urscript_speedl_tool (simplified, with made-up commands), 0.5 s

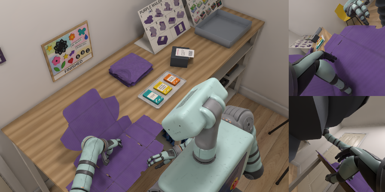R 44 1165 646, -76 57 -30, -54 -82 -21, 52, tips 13 7 104, 18 72 105, 3 71 105. L -144 1155 711, -2 100 6, -64 3 -77, 81, tips 13 11 103, 18 -89 104, 3 -89 105. Base. Camera 1974, 0 73 68, 100 0 0

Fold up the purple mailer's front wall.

right: speedl(in_tool([0.001, 0.000, 0.000, -0.01, 0.01, -0.01]), a=5)
right: rq_move(92)
right: set_thumb([0.000, 0.000, 0.000])
right: set_index([0.000, 0.000, 0.000])
right: set_middle([0.000, 0.000, 0.000])
left: speedl(in_tool([0.002, 0.001, 0.030, 0.00, 0.00, 0.00]), a=5)
left: rq_move(0)
left: set_thumb([0.000, 0.000, 0.000])
left: set_index([0.000, 0.000, 0.000])
left: set_middle([0.000, 0.000, 0.000])
set_base([0.000, 0.000, 0.000])
